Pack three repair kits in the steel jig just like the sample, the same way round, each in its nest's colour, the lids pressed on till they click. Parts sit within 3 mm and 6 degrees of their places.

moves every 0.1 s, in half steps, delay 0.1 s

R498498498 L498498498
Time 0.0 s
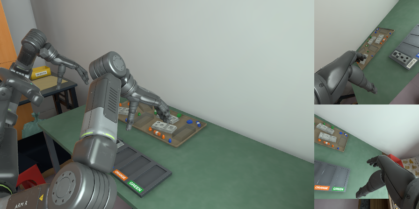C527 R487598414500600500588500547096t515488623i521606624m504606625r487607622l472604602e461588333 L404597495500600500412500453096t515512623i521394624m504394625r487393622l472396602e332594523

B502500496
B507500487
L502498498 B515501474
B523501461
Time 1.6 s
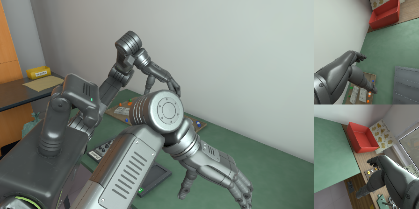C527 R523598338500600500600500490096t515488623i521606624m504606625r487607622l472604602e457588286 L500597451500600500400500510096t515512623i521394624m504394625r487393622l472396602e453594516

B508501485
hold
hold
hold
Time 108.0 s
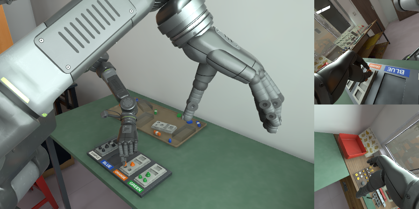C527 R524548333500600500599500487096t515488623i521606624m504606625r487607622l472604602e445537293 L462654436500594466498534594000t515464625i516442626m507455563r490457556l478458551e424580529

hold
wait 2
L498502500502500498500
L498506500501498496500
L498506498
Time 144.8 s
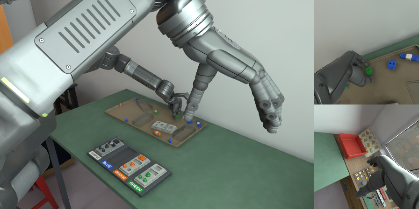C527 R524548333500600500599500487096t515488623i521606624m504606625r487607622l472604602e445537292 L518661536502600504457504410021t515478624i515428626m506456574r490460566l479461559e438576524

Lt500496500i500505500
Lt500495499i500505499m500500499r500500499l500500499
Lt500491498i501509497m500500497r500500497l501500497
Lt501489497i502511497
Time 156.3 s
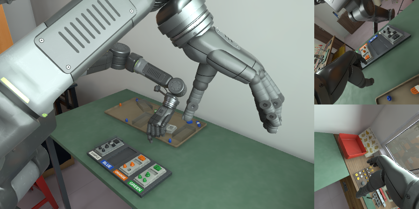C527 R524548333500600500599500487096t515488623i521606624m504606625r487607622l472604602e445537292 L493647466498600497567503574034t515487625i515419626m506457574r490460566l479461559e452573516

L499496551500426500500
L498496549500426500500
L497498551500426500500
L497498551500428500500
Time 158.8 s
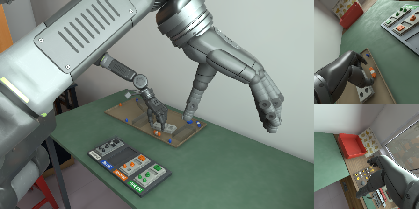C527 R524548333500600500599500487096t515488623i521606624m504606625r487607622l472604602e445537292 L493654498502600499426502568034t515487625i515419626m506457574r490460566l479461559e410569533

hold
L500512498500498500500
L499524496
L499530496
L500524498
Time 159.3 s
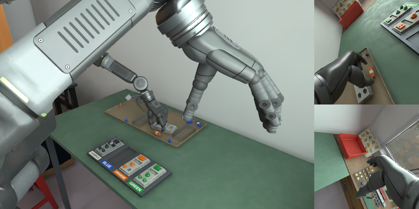C527 R524548333500600500599500487096t515488623i521606624m504606625r487607622l472604602e445537292 L493658498502600498426502567034t515487625i515419626m506457574r490460566l479461559e411570532

L498514498
hold
hold
hold
Lt500494500i500506500
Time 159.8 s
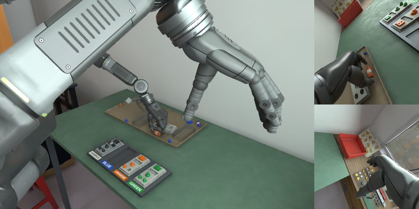C527 R524548333500600500599500487096t515488623i521606624m504606625r487607622l472604602e445537292 L493660497502600498426502567034t515487625i515419626m506457574r490460566l479461559e413570532

Li500511500
Lt500494500i500507500
Lt500495500i500506500
Lt500498499
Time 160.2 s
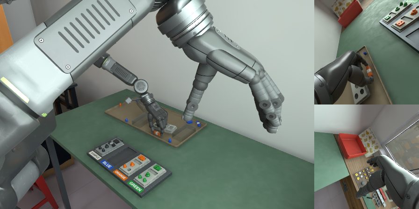C527 R524548333500600500599500487096t515488623i521606624m504606625r487607622l472604602e445537292 L493660497502600498426502567025t515481625i515427626m506457574r490460566l479461559e413570532

Lt500494499i501508499m500500499r500500499l500500499
Lt501490498i502512497m500500497r500500497l500500497
Lt501488498i502512497m500500497l501500497
L500490498t501486497i501512497m500500497r500500497
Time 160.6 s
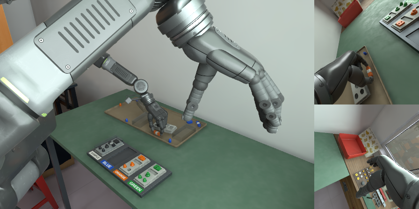C527 R524548333500600500599500487096t515488623i521606624m504606625r487607622l472604602e445537292 L493660498502600498426502567023t515481625i515429625m507457572r490460564l479461557e413570532

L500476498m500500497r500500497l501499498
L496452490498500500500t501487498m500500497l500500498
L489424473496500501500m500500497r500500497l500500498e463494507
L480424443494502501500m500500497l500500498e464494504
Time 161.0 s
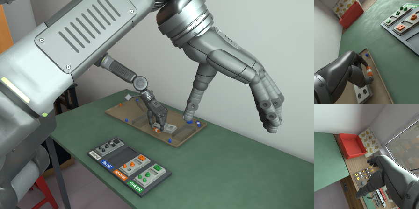C527 R524548333500600500599500487096t515488623i521606624m504606625r487607622l472604602e445537292 L493654496501600498426503567023t515481624i515429625m507457568r490460561l479461555e411569532

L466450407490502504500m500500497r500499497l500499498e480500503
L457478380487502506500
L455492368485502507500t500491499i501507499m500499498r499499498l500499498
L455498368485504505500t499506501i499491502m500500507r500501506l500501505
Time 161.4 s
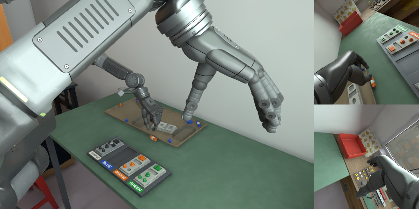C527 R524548333500600500599500487096t515488623i521606624m504606625r487607622l472604602e445537292 L486646477499600491426505567005t516469623i516440623m507457565r490459558l479460552e407569533

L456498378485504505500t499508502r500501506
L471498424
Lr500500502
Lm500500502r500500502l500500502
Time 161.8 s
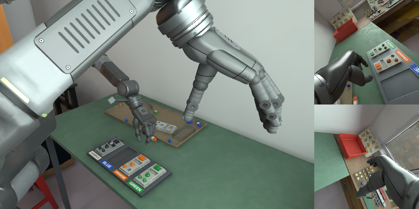C527 R524548333500600500599500487096t515488623i521606624m504606625r487607622l472604602e445537293 L479646458496599484428509568017t515475624i515431625m507457571r490460563l479461557e412570532

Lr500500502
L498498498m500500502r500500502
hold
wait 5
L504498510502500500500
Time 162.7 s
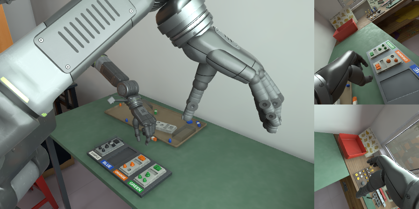C527 R524548333500600500599500487096t515488623i521606624m504606625r487607622l472604602e445537292 L479646458496598483428509568017t515476625i515430625m507457574r490460566l478461559e412570532

L512498524504500499500
L525496548508500499500
L533496571511500496500
L543498594515500495500
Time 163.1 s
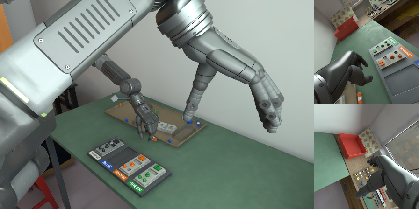C527 R524548333500600500599500487096t515488623i521606624m504606625r487607622l472604602e445537292 L482646465497599487428507569017t515476625i515430625m507457574r490460566l478461559e411569532

L546500604518500497500
L545504596516500497500
L536510577513500496500
L522520547
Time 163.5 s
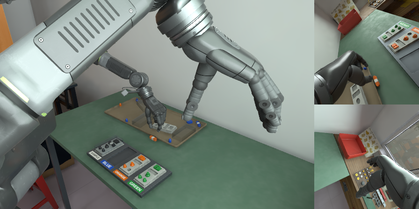C527 R524548333500600500599500487096t515488623i521606624m504606625r487607622l472604602e445537292 L491646484499600497428502569017t515476625i515430625m507457574r490460566l478461559e410569533

L510526525506500499500
L503522508
L500514500
hold
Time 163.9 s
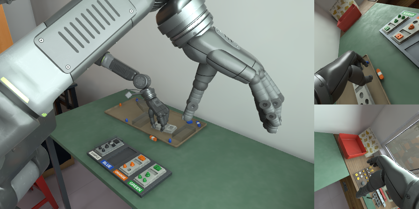C527 R524548333500600500599500487096t515488623i521606624m504606625r487607622l472604602e445537292 L494651490500600500428500569017t515476625i515430625m507457574r490460566l478461559e413569532

hold
hold
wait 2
L485498496498498498500t500506500i500494501
L475500494t500511500i500489501
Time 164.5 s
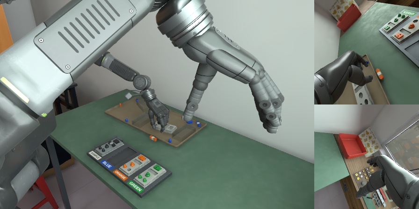C527 R524548333500600500599500487096t515488623i521606624m504606625r487607622l472604602e445537292 L494652489500600500428500569018t515476625i515430625m507457574r490460566l478461559e413570532

L468508493497498496500i500490500
L472514493497498496500
L481516497
L491512497
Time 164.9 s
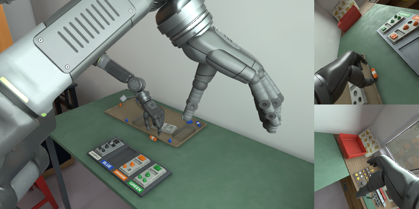C527 R524548333500600500599500487096t515488623i521606624m504606625r487607622l472604602e445537292 L488654488502600498427503568033t515487625i515419625m507457574r490460566l478461559e409568533

L500506498
hold
hold
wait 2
L498510498
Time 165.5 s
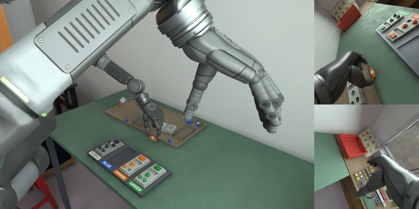C527 R524548333500600500599500487096t515488623i521606624m504606625r487607622l472604602e445537292 L488656488502600498427503568034t515487625i515419625m507457574r490460566l478461559e409569533

L500524498
L498528498
L500524500
L500514500
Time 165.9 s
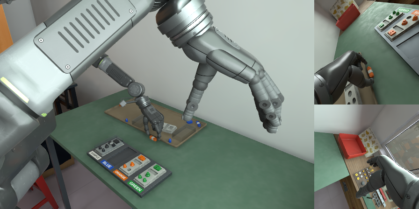C527 R524548333500600500599500487096t515488623i521606624m504606625r487607622l472604602e445537292 L488660488502600498427503568034t515487625i515419625m507457574r490460566l478461559e411569532

hold
L498498498
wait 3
Lt500493500i500506500
Li500511500
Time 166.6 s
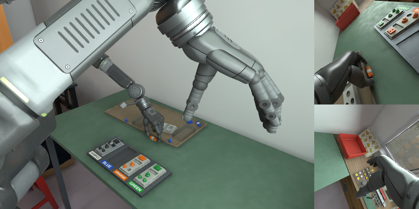C527 R524548333500600500599500487096t515488623i521606624m504606625r487607622l472604602e445537292 L488662488502600498427503568034t515487625i515419625m507457574r490460566l478461559e413570532

Lt500494500i500510500
Lt500495500i500505500
Lt500497499
Lt501493499i501506499m500499499r500500498l501500499
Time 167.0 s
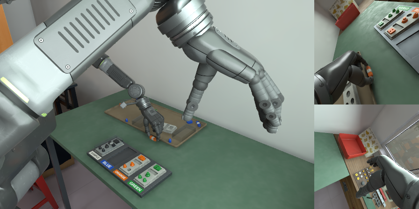C527 R524548333500600500599500487096t515488623i521606624m504606625r487607622l472604602e445537292 L488662488502600498427503568024t515481625i515427626m507457574r490460566l478461559e413570532

L498498498t501489498i501511498m500500497r500500497l501500497
Lt501489498m500500497
L498492498t501487498i501513498m500500497r500500497l501500497
L498480498i502513497m500500497r500500497
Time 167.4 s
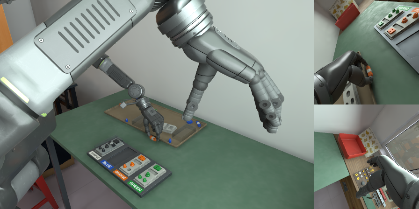C527 R524548333500600500599500487096t515488623i521606624m504606625r487607622l472604602e445537292 L488662488502600498427503568023t515480624i515428626m507457571r490460563l479461557e413570532

L499456494m500500497r500500497l500500498
L498428486m500500497r500500497l500500498
L488424464496500503500
L475438425489500504500i501512498m500500497r500499497l500499498e482500503
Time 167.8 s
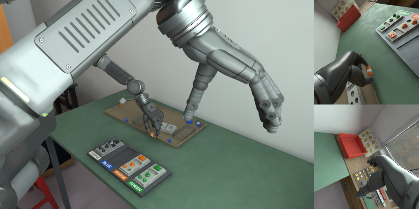C527 R524548333500600499599500487096t515488623i521606624m504606625r487607622l472604602e445537292 L488654487502600498427503568023t515480625i516429625m507457568r491460560l479461554e409568533

L465464394485502507500e502506500
L465482382485502505500
L463496379483502507500i501512497m500499498r499499499l500499499
L463500379483502507500
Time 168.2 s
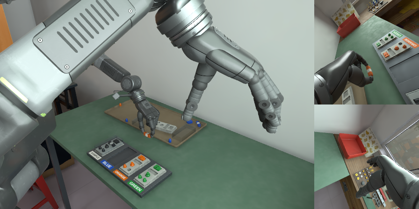C527 R524548333500600500599500487096t515488623i521606624m504606625r487607622l472604602e445537292 L482646469499599490427506568022t515480625i515428626m507457565r491459557l479460552e408568533

L464508388485502507500
L470518408487502504500m500499499r500499499l500499499
L479528437490502504500
L488532468
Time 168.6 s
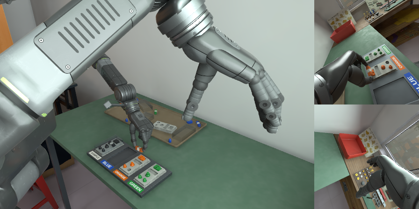C527 R524548333500600500599500487096t515488623i521606624m504606625r487607622l472604602e445537293 L475647447494598480428510568023t515480625i515428625m507455563r490459557l478459551e418572531

L494530489498500500500
L498520498
L498510500
hold
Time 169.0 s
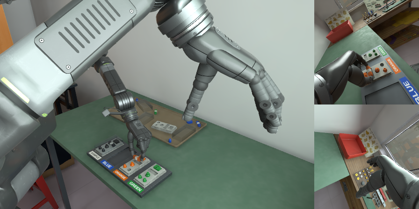C527 R524548333500600500599500487096t515488623i521606624m504606625r487607622l472604602e445537293 L474653443493597478428511568023t515480625i515428625m507455562r490458556l478458551e423574530

hold
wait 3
L500502500
L500504500498502500500
L498506498
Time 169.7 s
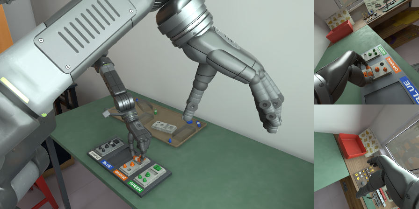C527 R524548333500600500599500487096t515488623i521606624m504606625r487607622l472604602e445537292 L474654443493597477428511568023t515480625i515428625m507455562r490458556l478458551e423574530

L500504500
L498502502
L497500505502500500500
L492502501515502493500
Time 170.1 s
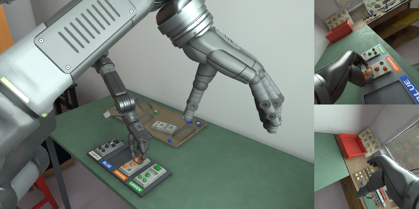C527 R524548333500600500599500487096t515488623i521606624m504606625r487607622l472604602e445537292 L474656444493597477428511569023t515480625i515428625m507455562r490458556l478458551e424575530

L493504493529502489500
L494504489532500486500t500488498r500499500
L498502490529498489500
L499500492517498493500
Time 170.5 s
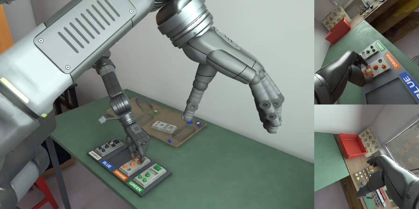C527 R524548333500600500599500487096t515488623i521606624m504606625r487607622l472604602e445537292 L473657443500600494429504571023t515479625i515428625m507455562r490458556l478458551e426576529

L499498496504500497500
hold
hold
hold
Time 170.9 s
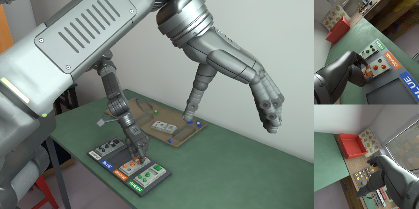C527 R524548333500600500599500487096t515488623i521606624m504606625r487607622l472604602e445537293 L474657443502600498429503571023t515479625i515428625m507455562r490457556l478458551e428578528

hold
Lt500493499i501508499
Lt500499500i500501500
Lt500501500i500499500
Lt500501500i500499500
Lt500502500i500498500
Lt500502500i500498500
Lt500507500i500493500m500501503r500501502l500501502
Lt500506500i500494500m500502507r500501504l500501503
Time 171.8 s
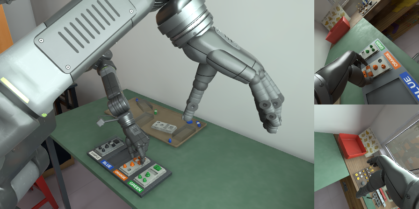C527 R524548333500600500599500487096t515488623i521606624m504606625r487607622l472604602e445537293 L474657443502600498429503571027t514482625i515425625m507455562r490457556l478458551e428578528

Lm500502507r500503505l501502506
Lt501501500m499501507r500501506l500501504
Lm499500505l500500503
L500496498r500499503l500500502
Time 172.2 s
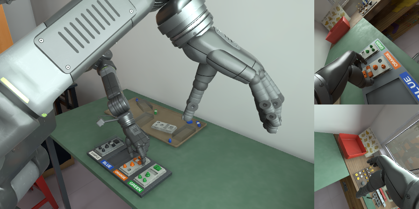C527 R524548333500600500599500487096t515488623i521606624m504606625r487607622l472604602e445537293 L474657443502600498429503571035t515488625i515419625m506457570r490460562l478460556e428578528

L500492498r500500502
L498480498
L499466508500494500500m500500501r500501501l500500501
L503450530500480500500
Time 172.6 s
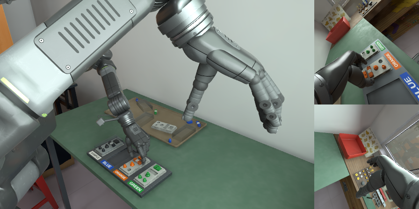C527 R524548333500600500599500487096t515488623i521606624m504606625r487607622l472604602e445537293 L474655443502600498429503571035t515488625i515419625m506457573r490459565l478460558e428577528

L506448558500464500500
L511464587500446500500l501501501
L514484605500434500500
L516496617500428500500
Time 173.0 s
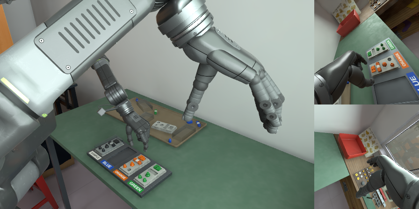C527 R524548333500600500599500487096t515488623i521606624m504606625r487607622l472604602e445537293 L475647453502600498415503553035t515488625i515419625m506457574r490460566l478460559e417571532

L518498617502428500500
L516500615502430500500
L516498613502430500500e465492500
L516498615500428500500e471500499
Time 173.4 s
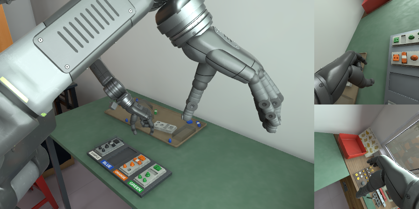C527 R524548333500600500599500487096t515488623i521606624m504606625r487607622l472604602e445537292 L479646477503600499400503506035t515488625i515419625m506457574r490460566l479461560e405566533

L518496613500428500500
L518498615502428502500
L518498615502428502500
L520498614502428500500
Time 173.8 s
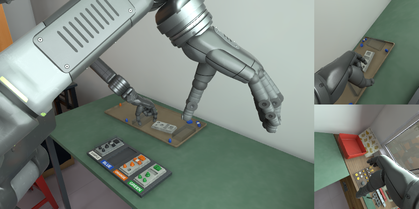C527 R524548333500600500599500487096t515488623i521606624m504606625r487607622l472604602e445537292 L482646500503600500410502457035t515488625i515419625m506457574r490460566l479461560e401565533

L518498613502430500500
L518496613502430500500
L518496613502428502500
L518496613502428500500
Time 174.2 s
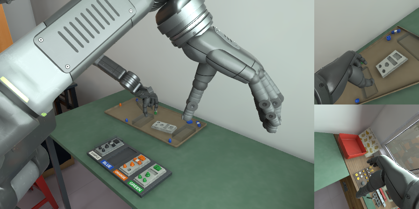C527 R524548333500600500599500487096t515488623i521606624m504606625r487607622l472604602e445537292 L486647524502600502441502419035t515488625i515419625m506457574r490460566l479461560e404566533

L517502607502432500500
L514512593500442500500
L512522569500456502500
L505530540502476502500
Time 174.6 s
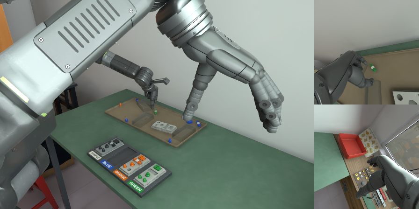C527 R524548333500600499599500487096t515488623i521606624m504606625r487607622l472604602e445537292 L489648546501600502484502401035t515488625i515419625m506457574r490460566l479461560e412569532

L500530514502490500500
L498522502
L500512498
hold
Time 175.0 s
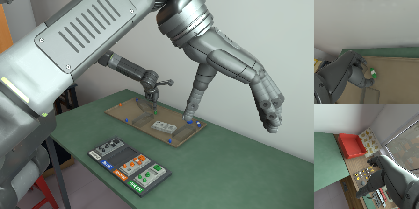C527 R524548333500600500599500487096t515488623i521606624m504606625r487607622l472604602e445537292 L490654551500600502496502400035t515488625i515419625m506457574r490460566l479461560e418571531

hold
hold
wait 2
L498510498
L498524498500502500500
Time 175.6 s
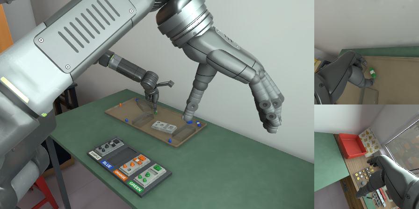C527 R524548333500600500599500487096t515488623i521606624m504606625r487607622l472604602e445537292 L490655551500600502496503400035t515488625i515419625m506457574r490460566l479461560e418571531

L498530498
L498524500
L498512498
L498502498
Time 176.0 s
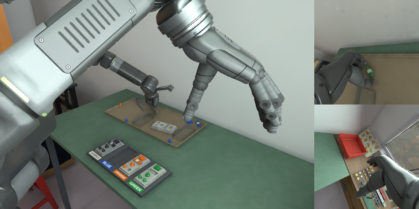C527 R524548333500600500599500487096t515488623i521606624m504606625r487607622l472604602e445537292 L490660551500600502495502400035t515488625i515419625m506457574r490460566l479461560e420572531

hold
hold
Lt500495500i501506500
Lt500489500i501511500
Lt500498500i500502500
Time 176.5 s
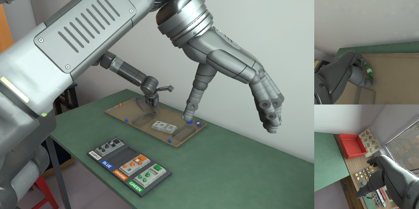C527 R524548333500600500599500487096t515488623i521606624m504606625r487607622l472604602e445537292 L490661551500600502495502400031t515485625i515422626m506457574r490460566l479461560e420572531

Lt500494499i500506499m500500499r500499499l500500499
Lt500498499i500504499r500499500l500500499
Lt500493499i500508499m500500498r500500499
Lt500490498i501511498m501500497r500500497l500500497
Lt501489498i501511498m501500497l501500497
